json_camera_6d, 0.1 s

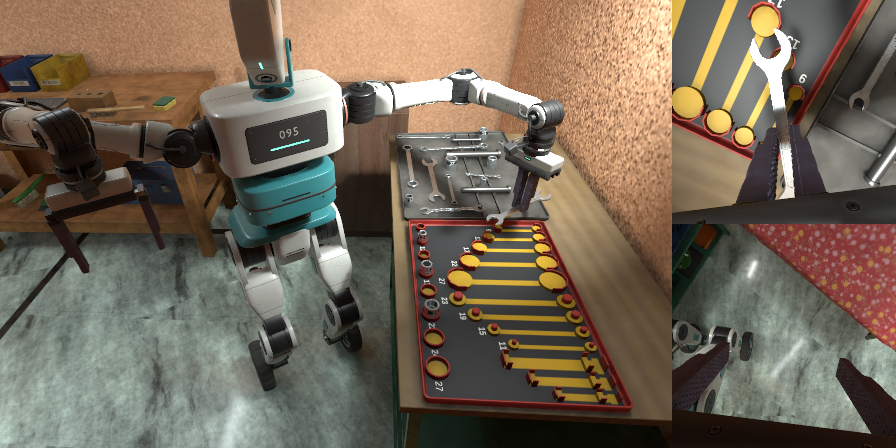R -415 57 811, 5 78 62, -90 31 -31, 128. L 499 -52 1126, 6 77 63, -53 -51 68, 14. Base. Camera 787, -5 -78 -63
{"right": {"position": [-0.415, 0.057, 0.811], "rotation": [0.429, 0.547, -0.719, -0.902, 0.306, -0.306], "gripper": 0.128}, "left": {"position": [0.499, -0.052, 1.126], "rotation": [-0.848, 0.370, -0.379, -0.526, -0.515, 0.677], "gripper": 0.014}, "base": [0.000, 0.000, 0.000]}

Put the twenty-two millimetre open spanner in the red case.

{"right": {"position": [-0.415, 0.057, 0.811], "rotation": [0.429, 0.547, -0.719, -0.902, 0.307, -0.305], "gripper": 0.128}, "left": {"position": [0.474, -0.017, 1.084], "rotation": [-0.953, 0.226, -0.200, -0.297, -0.586, 0.754], "gripper": 0.000}, "base": [0.000, 0.000, 0.000]}
